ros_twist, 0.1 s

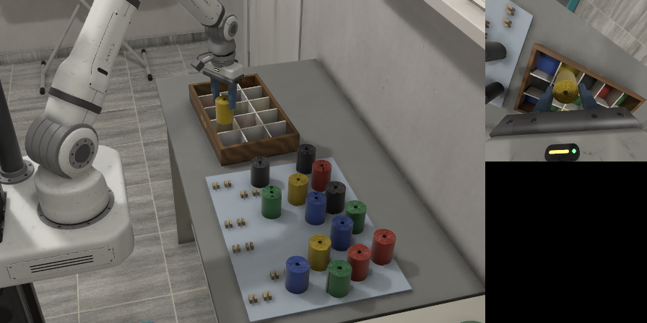R 471 354 921, 0 -1 -100, -57 82 -1, 49. Base. Camera 178 -1071 1804, 19 78 -60, 97 -24 -1

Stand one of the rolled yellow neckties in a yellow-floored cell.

twist: {linear: {x: 0.002, y: 0.004, z: -0.020}, angular: {x: 0.03, y: 0.02, z: 0.00}}
gripper: {position: 0.047}
cmd_vel: {linear: {x: 0.000, y: 0.000}, angular: {z: 0.00}}
